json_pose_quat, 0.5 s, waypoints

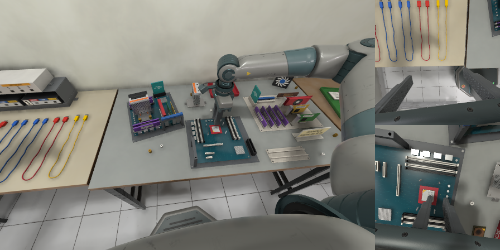R 524 -233 55, 0 0 -100, 100 -10 0, 27. L 426 492 307, 0 0 -100, 3 -100 0, 128. Base. Head -12 52. Camera 127 -14 564, 61 -12 -79, -20 -98 0
{"right": {"position": [0.524, -0.233, 0.055], "rotation": [0.001, -0.740, -0.672, 0.002], "gripper": 0.027}, "left": {"position": [0.426, 0.492, 0.307], "rotation": [0.001, -1.000, -0.013, 0.000], "gripper": 0.128}, "base": [0.000, 0.000, 0.000], "head": [-0.201, 0.902]}

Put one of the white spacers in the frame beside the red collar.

{"right": {"position": [0.624, -0.246, 0.038], "rotation": [0.000, -0.740, -0.672, 0.002], "gripper": 0.025}, "left": {"position": [0.426, 0.492, 0.306]}}
